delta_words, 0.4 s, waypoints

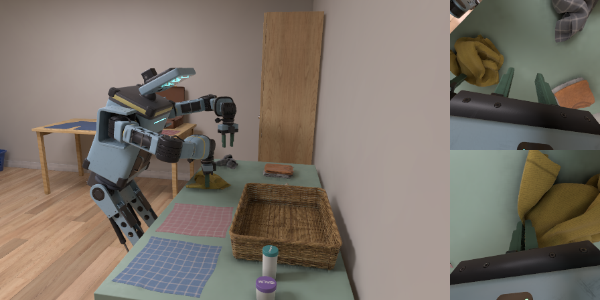R -84 592 1566, 1 100 5, -17 -5 98, 4. L 22 442 1810, 0 100 0, 83 0 55, 42. Base. Camera 622, 0 25 97, 100 -1 0

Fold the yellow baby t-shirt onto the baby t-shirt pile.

R right 10 up 14 near 28 tipaway 4 ccw 14 tipright 2 close 3 L left 2 down 5 near 12 ccw 1 B500500500
